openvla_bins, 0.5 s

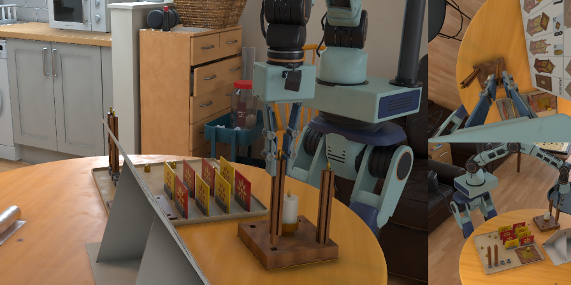R 118 37 1027, -2 96 29, -95 7 -31, 17. Base. Camera 535, 2 -96 -29

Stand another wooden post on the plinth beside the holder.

127 136 130 128 128 128 1 128 128 128
